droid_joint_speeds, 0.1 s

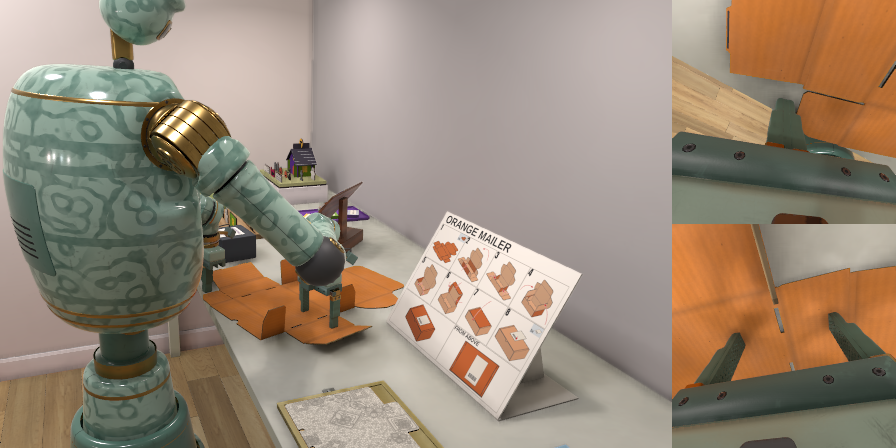R joints 42 24 -64 87 77 -104 88, 424 -128 815, 1 0 -100, -3 -100 0, 100. L joints 33 42 -71 114 73 -104 98, 302 185 812, -1 3 -100, -1 -100 -3, 0. Torso joints 406. Base. Camera -445 -1137 1456, 64 71 -30, 75 -67 3

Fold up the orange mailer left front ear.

[0.00, 0.00, 0.00, 0.00, 0.00, 0.00, 0.00, 0.09, 0.01, -0.09, -0.03, -0.01, 0.00, -0.07, 0.09, 1.00, 0.000, 0.000, 0.000, 0.00]
